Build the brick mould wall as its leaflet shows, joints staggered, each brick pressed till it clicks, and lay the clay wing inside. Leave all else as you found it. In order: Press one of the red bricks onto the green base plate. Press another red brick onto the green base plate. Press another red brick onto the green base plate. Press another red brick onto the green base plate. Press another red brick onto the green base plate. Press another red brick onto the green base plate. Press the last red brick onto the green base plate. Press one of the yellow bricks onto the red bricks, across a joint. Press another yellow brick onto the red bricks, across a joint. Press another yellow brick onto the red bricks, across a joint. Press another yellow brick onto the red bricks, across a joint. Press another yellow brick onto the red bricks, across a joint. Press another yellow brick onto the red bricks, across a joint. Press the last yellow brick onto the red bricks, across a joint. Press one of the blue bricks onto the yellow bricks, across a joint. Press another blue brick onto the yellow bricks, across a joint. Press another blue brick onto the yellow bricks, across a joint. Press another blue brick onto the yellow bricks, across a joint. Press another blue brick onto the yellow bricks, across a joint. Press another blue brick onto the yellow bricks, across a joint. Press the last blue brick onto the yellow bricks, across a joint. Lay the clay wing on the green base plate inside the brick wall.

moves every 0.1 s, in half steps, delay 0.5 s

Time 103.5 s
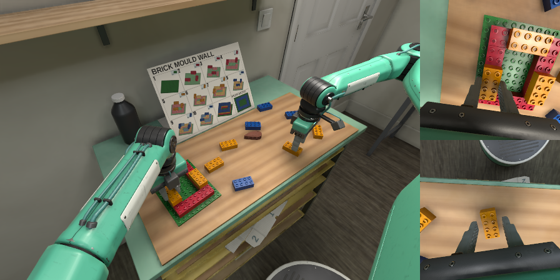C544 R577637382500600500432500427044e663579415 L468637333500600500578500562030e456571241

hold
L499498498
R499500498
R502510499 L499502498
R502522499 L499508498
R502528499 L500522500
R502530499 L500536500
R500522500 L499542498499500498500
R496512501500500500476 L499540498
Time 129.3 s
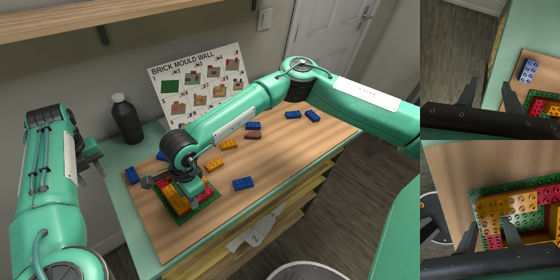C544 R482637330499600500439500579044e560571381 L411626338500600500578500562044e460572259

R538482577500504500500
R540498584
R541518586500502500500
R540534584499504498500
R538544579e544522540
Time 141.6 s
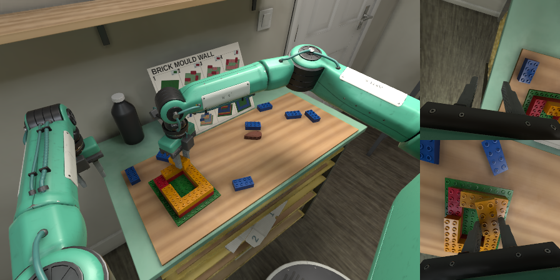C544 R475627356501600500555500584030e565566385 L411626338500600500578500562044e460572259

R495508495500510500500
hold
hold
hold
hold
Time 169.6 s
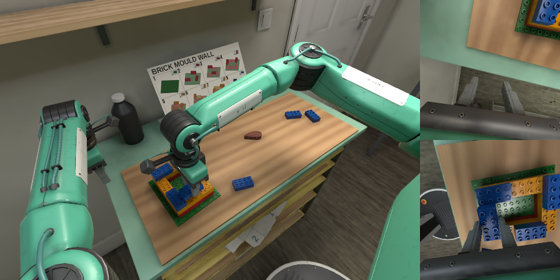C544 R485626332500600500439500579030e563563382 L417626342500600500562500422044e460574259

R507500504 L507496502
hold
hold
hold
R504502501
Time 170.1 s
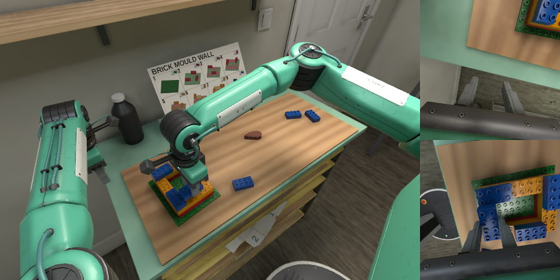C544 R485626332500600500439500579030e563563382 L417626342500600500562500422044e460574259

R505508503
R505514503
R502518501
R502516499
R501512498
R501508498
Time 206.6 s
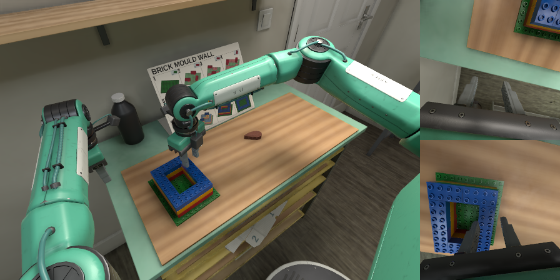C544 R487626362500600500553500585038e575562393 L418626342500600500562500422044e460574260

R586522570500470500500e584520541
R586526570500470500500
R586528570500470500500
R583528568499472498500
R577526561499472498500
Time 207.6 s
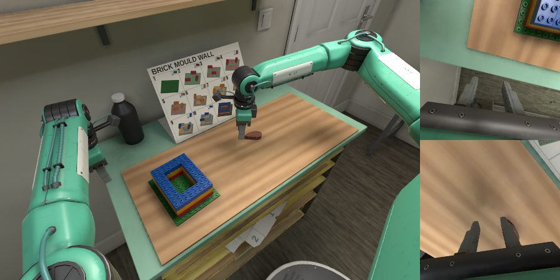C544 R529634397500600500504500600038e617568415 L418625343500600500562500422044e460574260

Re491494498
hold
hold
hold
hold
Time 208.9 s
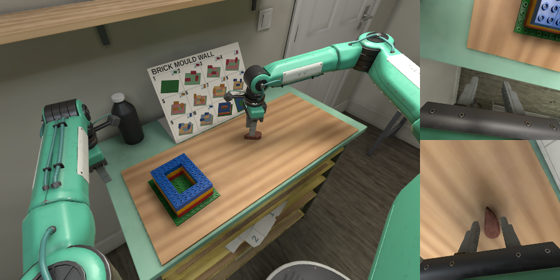C544 R537637404500600500488500599038e628570418 L418625343500600500562500422044e460574260

R500532500
R501522498
R501512498
hold
hold
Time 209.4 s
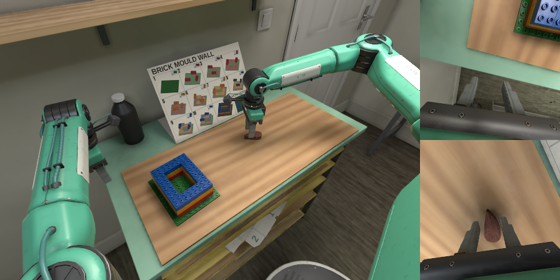C544 R537640404500600500487500599038e628571418 L418625343500600500562500422044e460574260

R501498498500500500497
hold
R501498498500500500497
hold
R502498499500500500497
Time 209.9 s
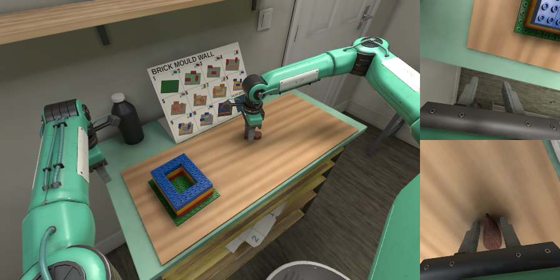C544 R537645404500600500487500599038e627574418 L418625343500600500562500422044e460574260

hold
R502498499500500500497
hold
R501498498500500500497
hold
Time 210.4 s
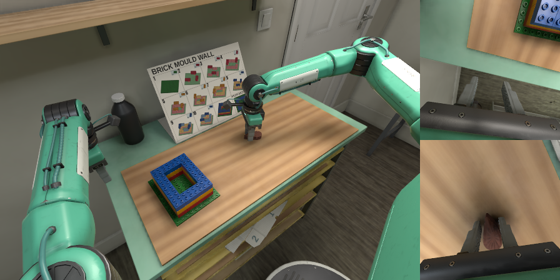C544 R537645404500600500487500599029e627574418 L418625343500600500562500422044e460574260

hold
R499494498
R496488495500504500500
R486478485500514500500
R469470471502522499500
R450466454502528499500
R434464442500532500500
R426466436500532500500e414474476
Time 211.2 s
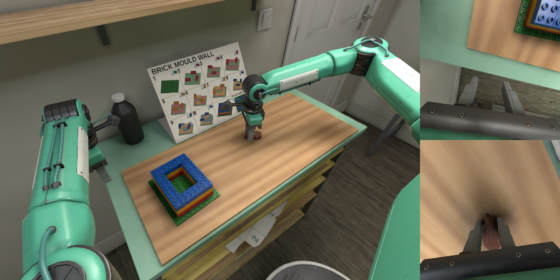C544 R537644404500600500487500599027e627573418 L418625343500600500562500422044e460574260

R425466432500532500500
R424464430500532500500
R425466432500532500500
R424466434501532502500
R425466434501532502500
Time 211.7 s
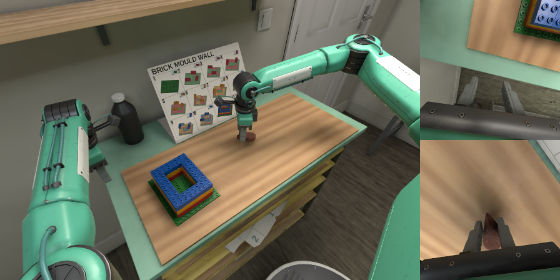C544 R525637394500600500510500599027e612568414 L418625343500600500562500422044e460574260

R425466434500532500500
R425466434500532500500
R425472434500532500500
R425480434501532502500
R427490433501532502500
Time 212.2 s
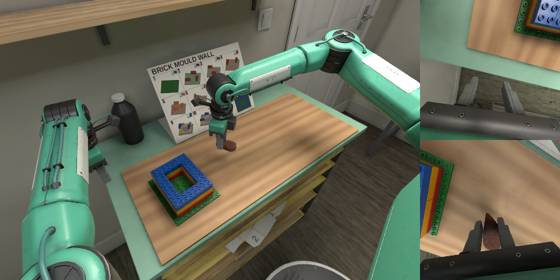C544 R506629378500600500536500593027e594564407 L418625343500600500562500422044e460574260

R431500438501532502500
R445510451500530500500e442508439
R461518465500526500500
R482514480501518502500
R496510493
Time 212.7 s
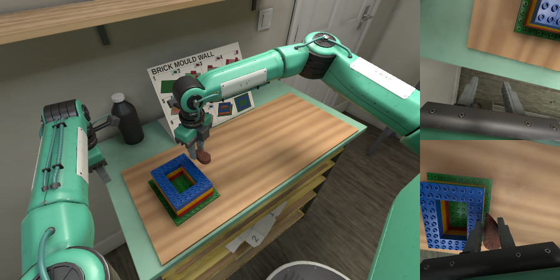C544 R486622360500600500562500579027e573561392 L418626342500600500562500422044e460574260

hold
hold
hold
hold
hold
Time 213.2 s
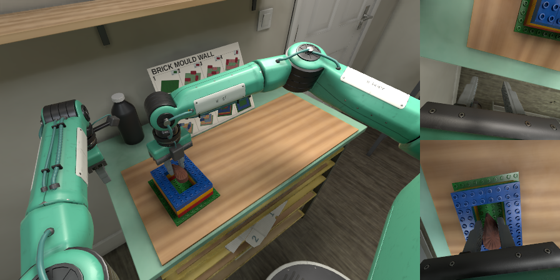C544 R472625348500600500579500561027e560562379 L418626342500600500562500422044e460574260

R507498502
hold
hold
hold
R504506499
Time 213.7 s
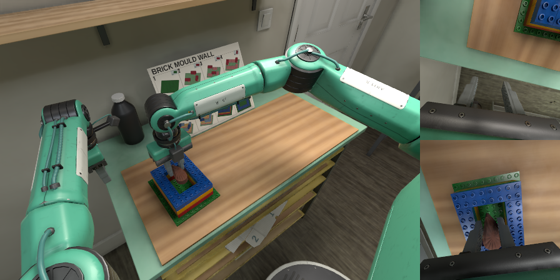C544 R472626348500600500579500561027e560562379 L418626342500600500562500422044e460574260

R504516499
R504530501
R504538501
R504542499
R502540499
R502534499
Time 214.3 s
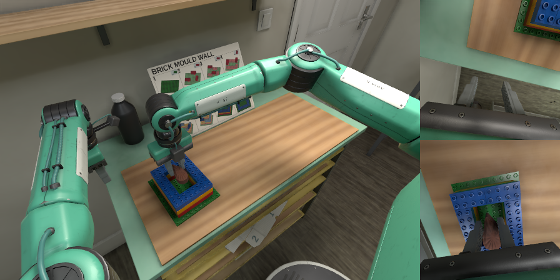C544 R473627349500600500579500561027e560563379 L418626342500600500562500422044e460574260

R504528501
R504518501
R502510501
R502506499
R504504499
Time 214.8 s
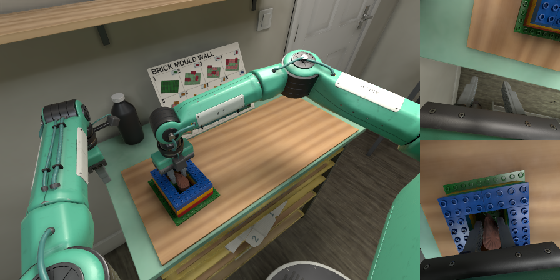C544 R473637349500600500579500561027e559569380 L418626342500600500562500422044e460574260

hold
hold
R502498499
hold
R502498499500500500504
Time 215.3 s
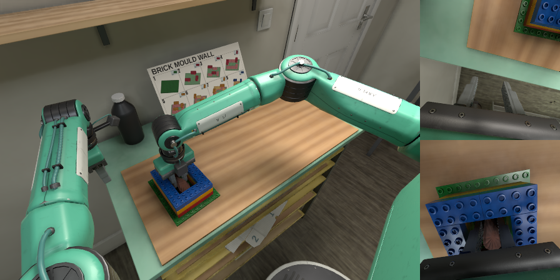C544 R473642349500600500579500561027e559571380 L418626342500600500562500422044e460574260

hold
R504496501
R504486501
R504472499
R502452499
R502436499
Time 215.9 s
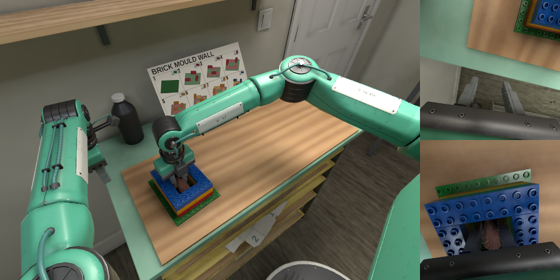C544 R473642349500600500579500561027e559571380 L418626342500600500562500422044e460574260

R502424501
R504420501500500500529
R514420498
R526426495
R537438492
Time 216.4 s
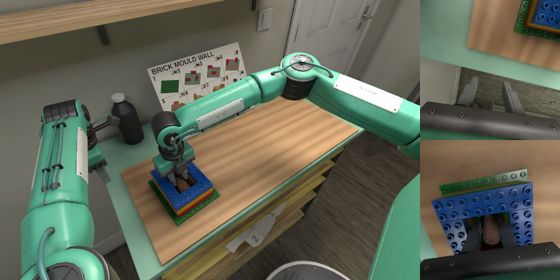C544 R473637349500600500579500561031e560568380 L418626342500600500562500422044e460574260

R543452492
R538468494
R528482494
R515492496
hold
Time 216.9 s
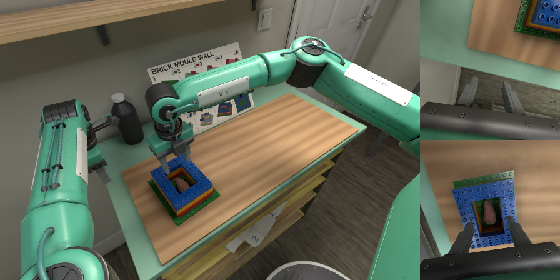C544 R475617348500600500579500561060e563558380 L418626342500600500562500422044e460574260

hold
R502498501
hold
hold
hold
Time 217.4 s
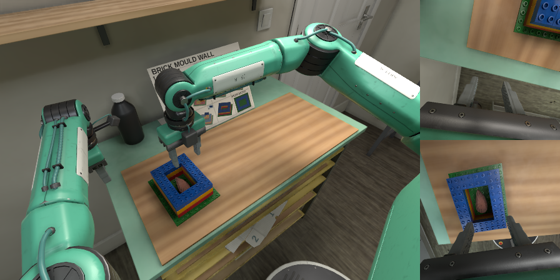C544 R483610347500600500579500561060e568553383 L418626342500600500562500422044e460574260

hold
hold
hold
hold
hold
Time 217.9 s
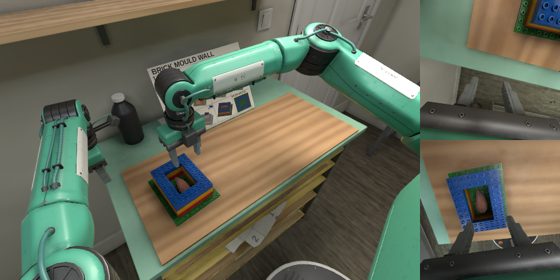C544 R483610347500600500579500561060e568553383 L418626342500600500562500422044e460574260

hold
hold
hold
hold
hold
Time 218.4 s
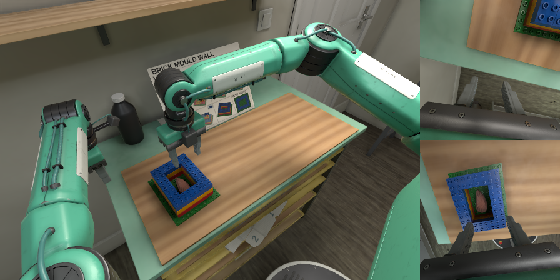C544 R483610347500600500579500561060e568553383 L418626342500600500562500422044e460574260

done
